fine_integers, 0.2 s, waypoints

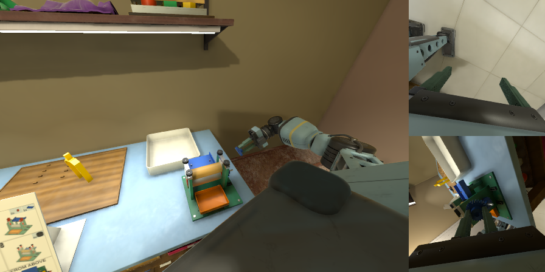R 425 -508 979, 22 83 -51, -39 -40 -83, 25. L 13 323 417, -1 0 -100, 2 100 0, 110. Base. Camera 100 -50 1447, 67 -46 -59, -57 -82 0
42510,-50827,97878,-20310,5571,85,2468,1330,32339,41706,-268,-31329,73,11000,0,0,0

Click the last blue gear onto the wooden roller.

41443,-49590,96604,-19017,4485,-411,0,1321,32353,41691,-268,-31327,74,11000,26,17,3
